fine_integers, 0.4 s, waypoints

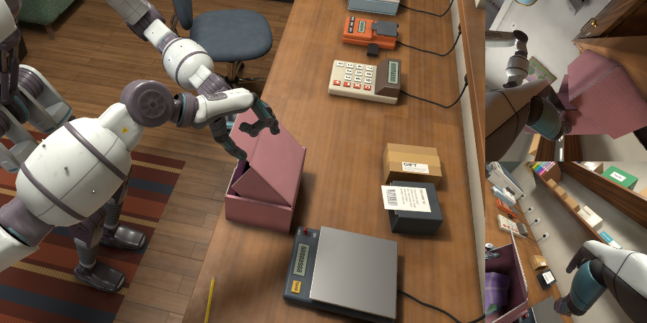R 676 -140 1082, 52 7 -85, 62 66 43, 42, tips 21 15 154, 22 100 155, 8 54 93. L 635 71 908, 96 -18 22, 21 97 -12, 0, tips 19 -47 153, 25 -66 154, 9 -56 78. Base. Camera 835 -764 1743, -19 63 -75, 96 29 0
67611,-13997,108194,10693,24162,3862,4219,2142,1474,15370,2184,10043,15491,809,5423,9326,63462,7121,90797,447,13546,-2650,0,1931,-4744,15289,2503,-6552,15393,858,-5607,7849,0,0,0

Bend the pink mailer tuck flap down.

68126,-8158,108958,13366,24021,3730,4256,2161,1509,15370,2185,10030,15492,807,5422,9314,63493,7142,90817,467,13297,-2637,0,2115,-5593,15052,2614,-5731,15084,856,-5609,7899,4,-22,0
